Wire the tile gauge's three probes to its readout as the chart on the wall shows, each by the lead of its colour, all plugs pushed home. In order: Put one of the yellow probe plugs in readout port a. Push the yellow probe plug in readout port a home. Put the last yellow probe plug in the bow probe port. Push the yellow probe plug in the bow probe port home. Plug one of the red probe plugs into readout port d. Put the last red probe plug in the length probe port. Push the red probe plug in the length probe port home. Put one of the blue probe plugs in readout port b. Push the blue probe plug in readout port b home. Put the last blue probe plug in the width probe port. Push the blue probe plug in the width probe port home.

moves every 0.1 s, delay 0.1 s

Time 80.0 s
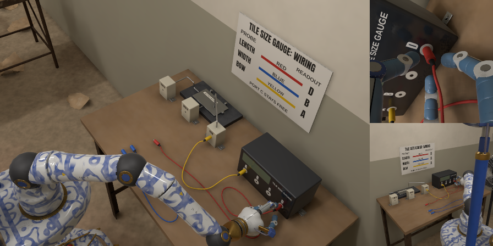C547 R571776408576536555471593479031t500475647i520512646m480511647e461717407

R490477492491500513500
R491477494491500512500t500501500
R494485496494500508500
hold
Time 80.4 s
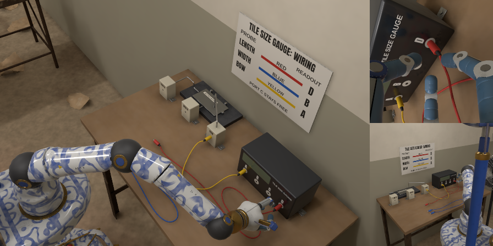C547 R567768405568554549456584469029t500478647i519512646m480511647e458706411

R500500499499500501500
hold
R498500502
R491501509500499500500
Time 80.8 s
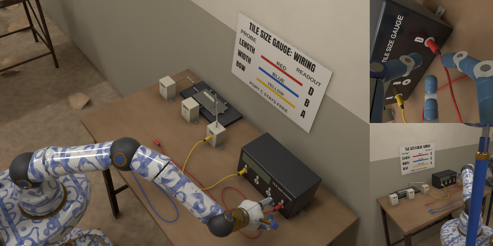C547 R567768404567556549455583468029t500478647i519512646m480511647e458705412

R482501516500497500500
R475500522500491500500
R472501525500485500500
R471502526500481501500
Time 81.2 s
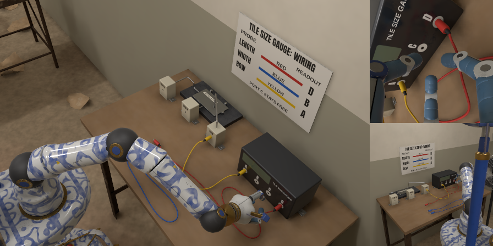C547 R559768411564555554458583464029t500478647i519512646m480511647e456699416

R471501526500480501500
R471501526500479500500
R471501526500479500500
R471501526500479501500
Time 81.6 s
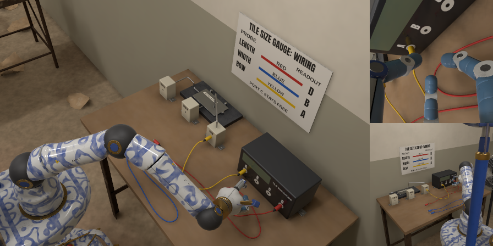C547 R546769423546556569470583453029t500478647i519512646m480511647e455697417

R471501527501479501500
R471502527501480501500
R471502527500480500500
R471501527500479500500
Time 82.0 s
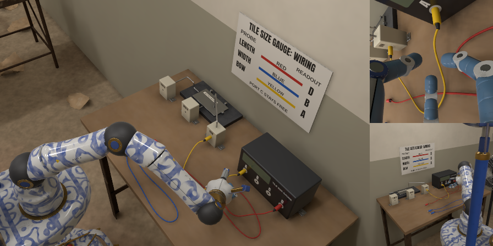C547 R533770434525556579483583447029t500478647i519512646m480511647e455696419

R471501527500479500500
R471501527500479501500
R471501527500479501500
R471502527500480501500
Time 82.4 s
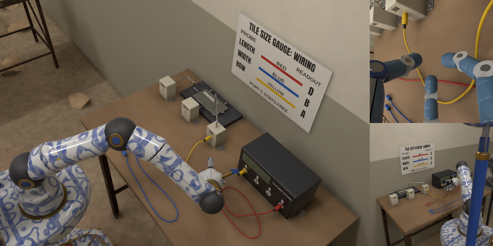C547 R520770446501556583499583444029t500478647i519512646m480511647e454696423

R471503527500480500500
R471503528500480500500
R471504528500479500500
R471505528500479501500
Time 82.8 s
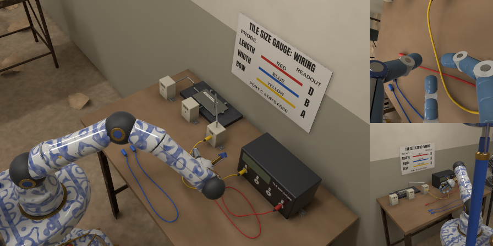C547 R507771457478556580515583446029t500478647i519512646m480511647e454696429

R471506527500480501500
R471506527500480501500
R471507527500481500500
R470509529500484500500
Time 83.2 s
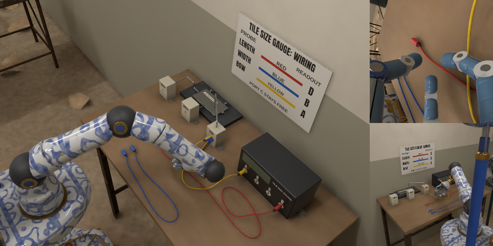C547 R495774468456556570530583452029t500478647i519512646m480511647e453698436

R468509529500487500500
R471508526
R476507521
R486505512500499500500
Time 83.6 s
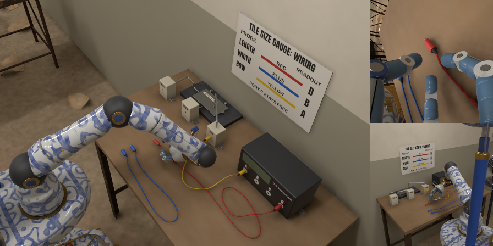C547 R482778480446556563536583457029t500478647i519512646m480511647e450696445

R495502504
hold
R500499500
hold
hold
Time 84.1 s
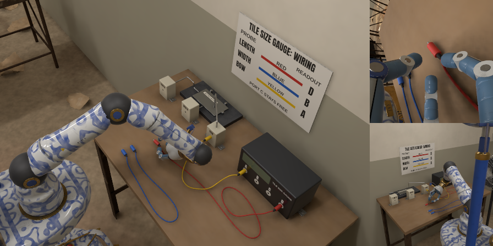C547 R480779482446556562537583458029t500478647i519512646m480511647e448695447

R493504510500501500500
R486508519
R485513520
R489514514
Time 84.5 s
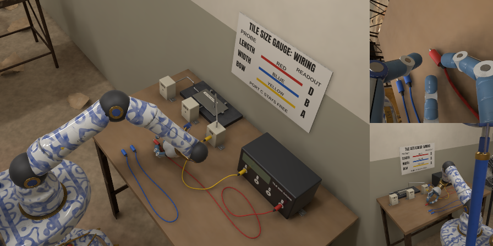C547 R476781487446556563536583457029t500478647i519512646m480511647e447694449

R494510507
hold
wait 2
Rt500506500i496498501m505498500
R500501500
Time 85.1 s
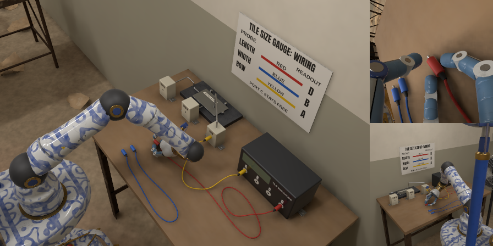C547 R474784489446556563536583457028t500478647i519511646m481510647e447695451

R500502500t500506500i496498500m505498500
R500502500t500506500i495497500m505497500
R500502500t500506500i495498500m505497500
R500502500i495498500m505498500
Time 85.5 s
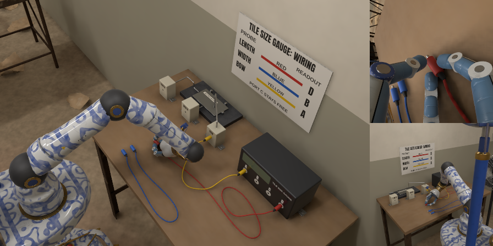C547 R474785489446556563536583457015t500486647i515507647m486508647e447695451

R500502500t500502499i496499498m504499498
Rt500504497i492498495m508497495e500503503
Rt500501500i495500499m504500499
Rt500502500i495500499m505499499
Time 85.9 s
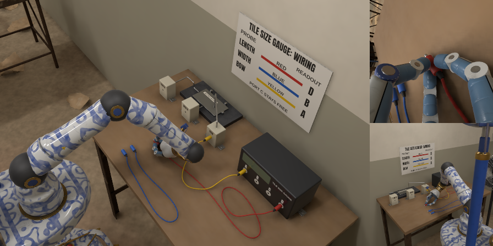C547 R474786489446556563536583457009t500490646i513505646m488505647e447696452

Rt500505498i491498496m510497496
Rt500507496i488496494m513496493
R500499500
R500497500t500505497m512496494
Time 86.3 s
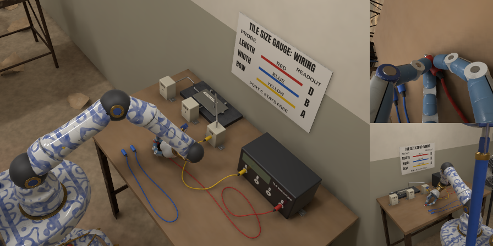C547 R474786489446556563536583457007t500492646i513504646m488504647e447696452

R500495500
R500492500t500504498
R500488500
R500484500
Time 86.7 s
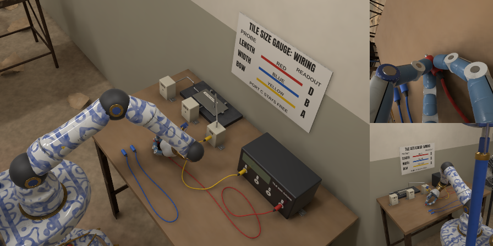C547 R474784489446556563536583457006t500493645i513504647m488504647e446695452

R500482500m512497494
R500483500
R500489500i488497494
hold
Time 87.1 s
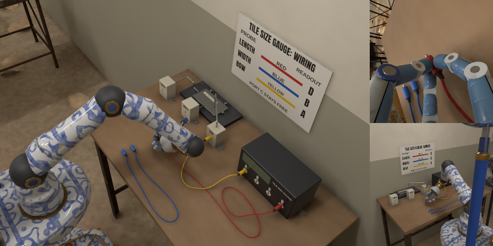C547 R474777489446556563536583457006t500493645i513504647m488504647e444691451

R500499500
hold
R499499501501501501500
R498493505501504501500
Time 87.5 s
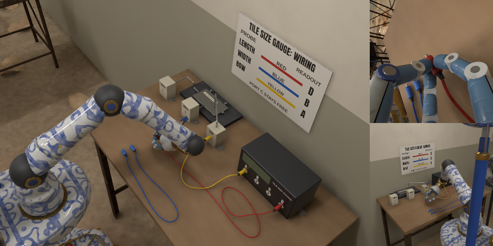C547 R474776489446556563536583457006t500493645i513504646m488504647e444690451

R496488510500508500500
R494486513500513500500i487497494
R492488515500517500500
R492491517500519500500
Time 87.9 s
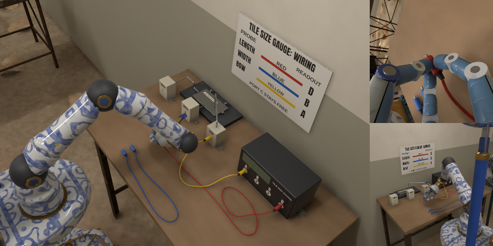C547 R472771494456555571529583453006t500493645i513505646m488504647e440685450

R491493518500519500500t500503499m513497494
R491494519500519500500
R491495519500519500500
R491497519500519500500
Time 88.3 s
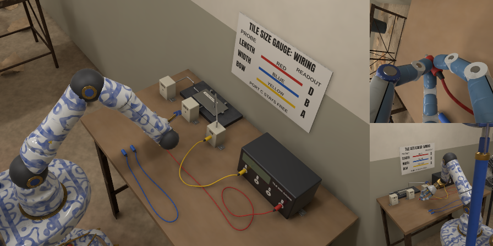C547 R469768502477555580515584447006t500493645i513505646m488505647e430675450

R491498520500519499500i487497494m513497494e476484504
R491498521500518499500
R490498522500518500500
R490499522501519500500
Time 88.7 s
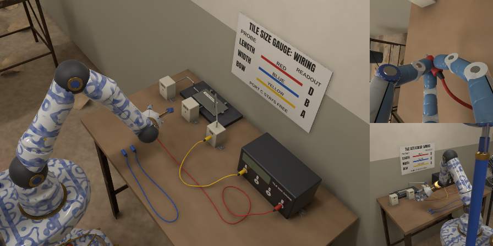C547 R466768511499555584501584445006t500493645i513505647m488505647e420668451

R490499522501519500500
R491500523500519500500
R491500524500519500500i487498494
R491500524500519499500
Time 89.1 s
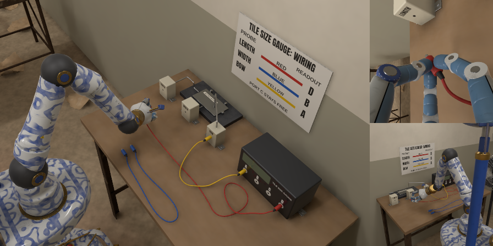C547 R463768521522554582486584448006t500493645i513505647m488505647e411664453

R491500525500519499500
R492501525500519500500e469503523
R494502526500519500500t500502499e464507529
R496502527500520499500e460511532
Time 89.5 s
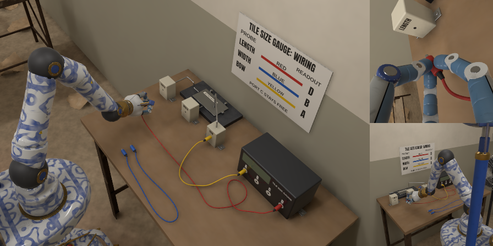C547 R460768531542554573472584454006t500493645i513505647m488505647e401664460

R497503527500520499500e456516535
R498504527500520499500e451522536
R500504528500519499500e447530537
R505507530500515498500e452538538
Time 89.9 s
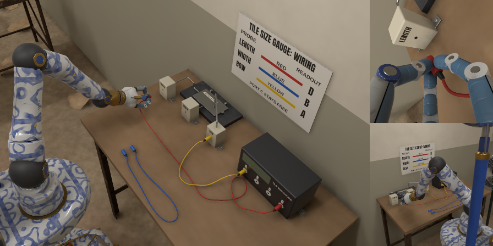C547 R460770541561554558460584463007t500493645i513505647m488505647e384670473

R510509531501511498500i486497494e463543536
R515511526m514497493e482537529
R515511519501502499500
R511507510500501499500
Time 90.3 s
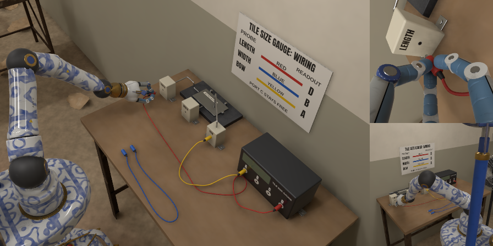C547 R464774552568554550456584469007t500493645i513505647m488505647e371685487

hold
hold
hold
Rt500501499
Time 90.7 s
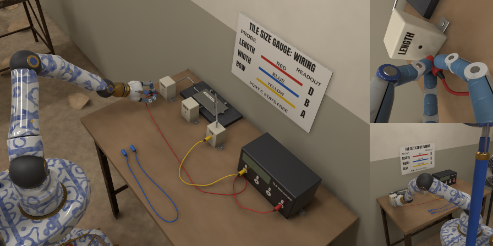C547 R466776553569553549456585470007t500493645i513505647m488505647e371688490

hold
hold
R504500502i486497493
R507499505500501500500
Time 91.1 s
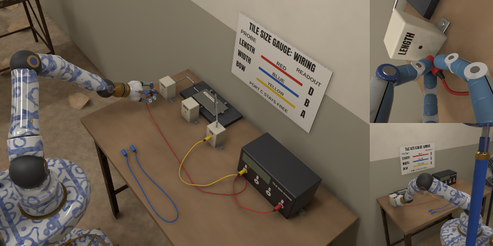C547 R466776554569553549457585470007t500492645i513505647m488505647e371688490

R508499506
R507499505501501499500e498509505
R505499503
R503499503
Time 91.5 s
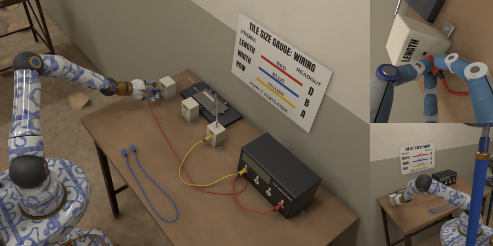C547 R469775556570552549457585471007t500492645i513505647m488505647e372691491

R503499502
R503500502
Rt500501500
hold
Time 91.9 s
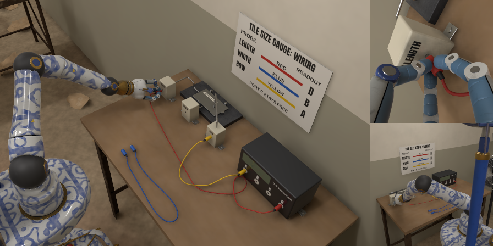C547 R470775556570552549457585471006t500493645i513505647m489505647e372692492

hold
R503499501t500503498i481495490m518495490
R504499502
R504499502t500504498
R504499502t500503499i481496490
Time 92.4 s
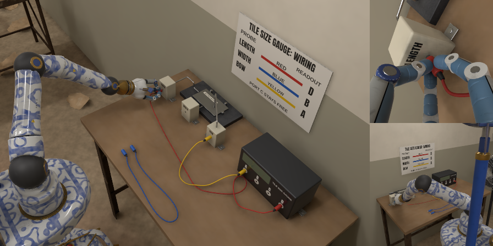C547 R471775557570552549457585471006t500494644i512505646m489505646e373692492

R505499503
R505500503
Rm518495490
hold
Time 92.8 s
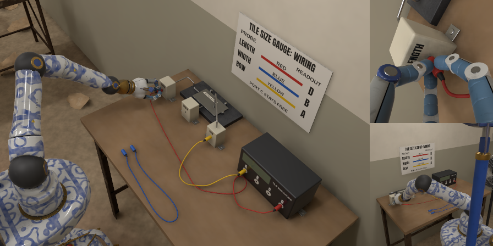C547 R471775557570552549457585471005t500494644i512506646m489506646e373692492

R503500502
Rt500501499
Rt500501500
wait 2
R502500501i490497496m510497496
Rt500500499i499500500m501500500
R501501500t500499500i501500500m499500500
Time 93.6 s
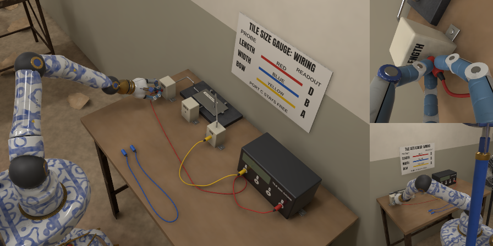C547 R471775557570552549457585471006t500494645i513506647m488506647e373692492

R499501499500500499500t500498500i501501500m499501500
R498504498504500494500t500497500i501501499m499501499
R498507498508500489500t500496500i501501499m498502499
R498509499509499485500t500490501i505504500m494504500
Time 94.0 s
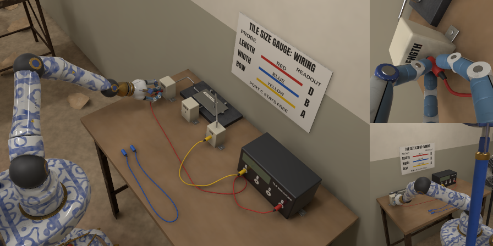C547 R471776557572547551461588474011t500492645i515507647m486507646e371694493

R499508498509499485500t500490501i506505500m495504500
R499504498506499490500t500492501i503503500m498502500
R500501499503500496500i499500500
Rt500499501
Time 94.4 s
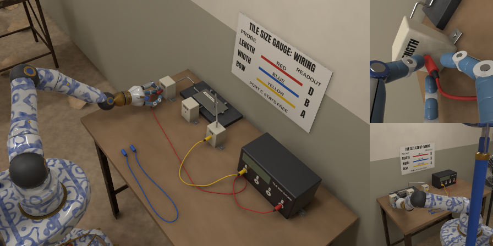C547 R470778556578530556476596482026t500481646i519511646m482510646e361709498

hold
Rt500501500i498499500m502499500
R499500500t500505500i496498500m503498500
Ri496498500m503498500
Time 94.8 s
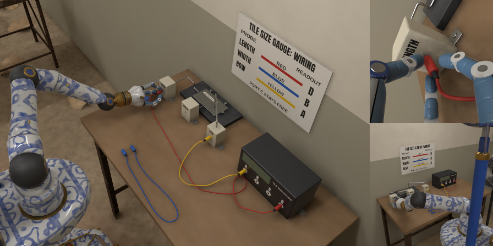C547 R470778556578529556476596483023t500481646i517509646m483510646e361710498

Rt500504500i496498500m504498500
Rt500505500i496498500m504498500
Ri496498500m504498500
Rt500499500i499500500m504498500
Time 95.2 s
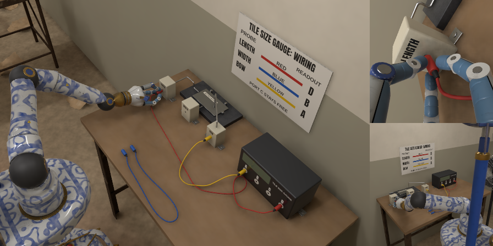C547 R470778556578529556476596483013t500486647i513508647m487507646e361710498

Rt500504498i495497497m503498498
Rt500512495i486492492m512493493
Rt500518491i479487486m519489487
Rt500514492i482489489m516491490
Rt500514492i482489488m516491489
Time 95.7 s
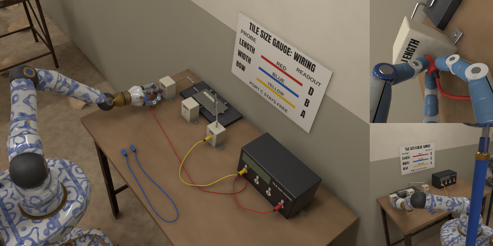C547 R470778556578529556477596483009t500488647i511507646m489506646e361710498

R500500500t500517491i479487486m519489487
R501499501t500519490i477486484m521488485
R502498502
R503498503t500516491i479487486m519489487
R505499504t500517490i477485483m521487485
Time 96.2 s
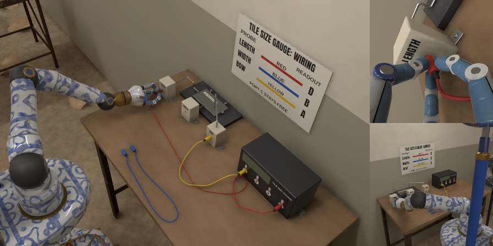C547 R470777557578529556476596483009t500489646i511507646m490506646e361710498

R507499505
R508499505i478485484
R508499506
R508500506
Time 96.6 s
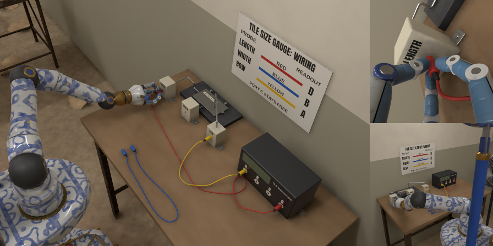C547 R471777557578529555476596483008t500489646i511508646m490506646e361710498

hold
hold
R503500502
R500500500
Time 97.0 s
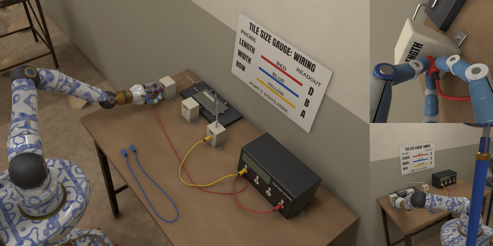C547 R472777558578529555476596483008t500489646i511508646m490506645e362711498

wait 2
Rt500512494i485491491m514492492
Rt500504498i494497497m505497497
Rt500499500i501500500m499500500
Rt500499500i501500500m499500500
Rt500499500i501500500m499501500
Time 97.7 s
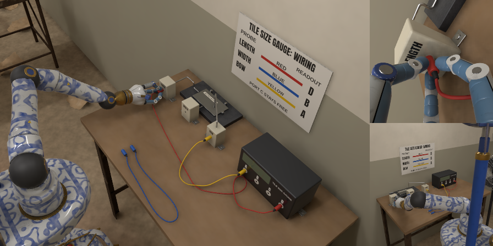C547 R471777558578529556476596483012t500487646i512508646m488507646e362711498

Rt500498500i501501500m499501500
Rt500493500i505502500m495503500
R500500500t500491500i507503500m494504500
Rt500494500i505502500
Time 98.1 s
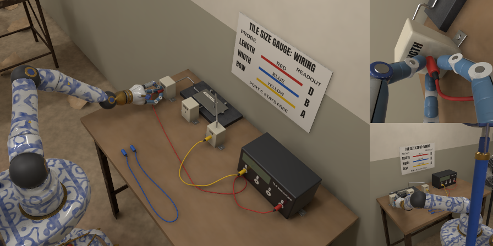C547 R472777558578529556476596483020t500482646i516509646m485508646e362711498

Ri502501500m497502501
R499499499
R495499496
R489497492e494489495
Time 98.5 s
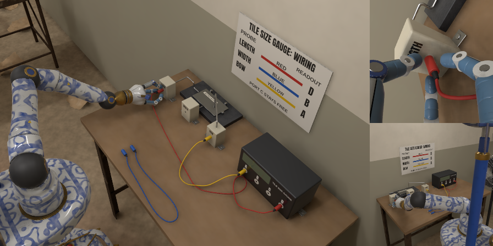C547 R471777558578529556476596483028t500478646i519511646m481511647e361711498

R484494489498500503500e493479491
R482491488495500507500
R484485489493500510500
R487480491492500512500
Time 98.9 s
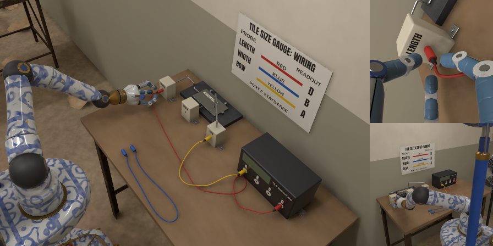C547 R464774553576536554471593479028t500478646i519511646m481511647e359703495

R490478493491500513500
R491479494491500513500
R494486496494500508500
R498494498
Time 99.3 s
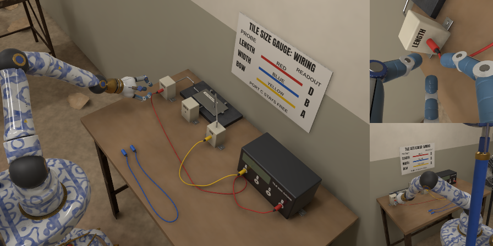C547 R460766550568554549456584468028t500478646i519511646m481511647e364683484

hold
hold
hold
hold
R500500489500498500500
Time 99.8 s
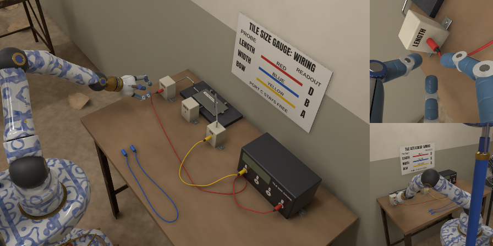C547 R460766550568556548455583468028t500478646i519511646m481511647e365681483

R500501478500495500500
R500502471500489500500
R500503472500484500500
R499502472500481501500
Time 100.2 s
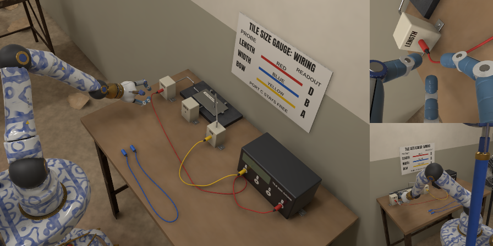C547 R460766541562555555459583463028t500478646i519511646m481511647e370675478

R499502472500481501500
R499502471500480501500
R499502471500480501500
R500502472500480501500
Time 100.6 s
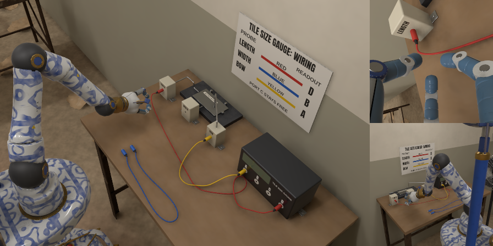C547 R459768529545556570470583453028t500478646i519511646m481511647e387666468

R500502472500480501500
R500503471500480501500
R500503471500481501500
R501504471500481501500
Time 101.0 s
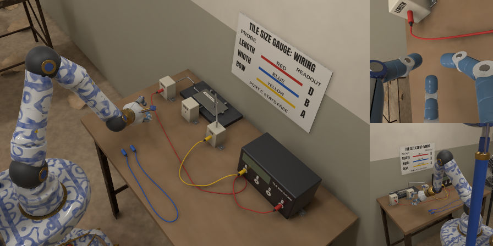C547 R458769518525556579484583446028t500478646i519511646m481511647e399664462

R501504472500480500500
R501504472500480500500
R501504472500481501500
R501504471500481501500
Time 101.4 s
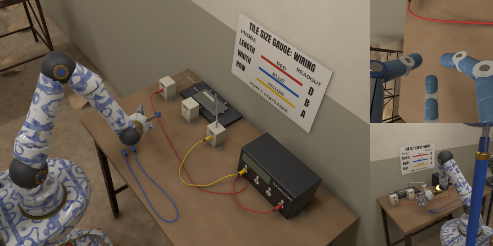C547 R457770506502556583499583444028t500478646i519511646m481511647e409667460

R501505472500480501500
R501506472500480501500
R501507473500481500500
R501507473500481500500
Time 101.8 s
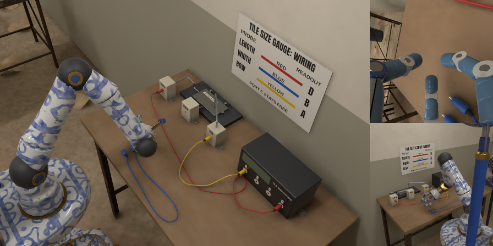C547 R457772494479556580514583446028t500478646i519511646m481511647e420672459

R501507473500481500500
R501508472500481500500
R500509472500484501500
R500510472500490501500
